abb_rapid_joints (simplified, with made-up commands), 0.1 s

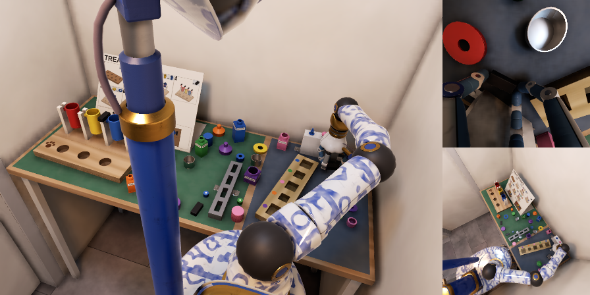R joints -138 -78 -113 61 -68 76 -90, 651 -147 16, 2 0 -100, -25 97 0, 39, tips 0 -60 147, 10 6 147, -9 6 147. Torso joints 531. Base. Camera -306 4 838, 73 19 -66, 30 -95 5
MoveAbsJ [-138.4,-77.7,-112.9,61.2,-67.7,75.7,-90.1], v10, fine, tool0;
g_MoveTo 39.2;
Set_thumb [0.0,-60.1,146.9];
Set_index [10.3,5.9,146.5];
Set_middle [-9.2,5.8,146.6];
Set_torso [530.9];
Set_base [0.0,0.0,0.0];

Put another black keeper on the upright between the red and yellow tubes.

g_MoveTo 19.9;
Set_thumb [0.0,-50.3,146.9];
Set_index [7.7,4.2,146.5];
Set_middle [-7.3,3.8,146.6];
Set_base [0.0,0.1,0.0];
